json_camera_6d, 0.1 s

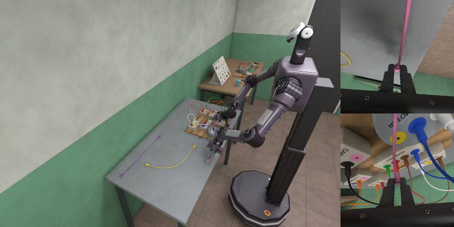R 381 46 1643, -45 22 87, -86 17 -49, 11. L 285 337 1375, -48 88 -2, 79 43 -43, 11. Base. Camera 1095, -4 -83 -56
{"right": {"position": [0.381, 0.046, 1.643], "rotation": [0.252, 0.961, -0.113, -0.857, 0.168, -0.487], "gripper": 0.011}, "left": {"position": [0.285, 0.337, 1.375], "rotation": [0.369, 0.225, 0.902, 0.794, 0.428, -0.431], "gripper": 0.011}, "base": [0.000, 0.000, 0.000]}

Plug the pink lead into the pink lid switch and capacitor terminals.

{"right": {"position": [0.382, 0.025, 1.630], "rotation": [0.065, 0.964, -0.257, -0.897, -0.057, -0.438], "gripper": 0.000}, "left": {"position": [0.284, 0.315, 1.375], "rotation": [0.243, 0.029, 0.970, 0.865, 0.446, -0.230], "gripper": 0.000}, "base": [0.000, 0.000, 0.000]}
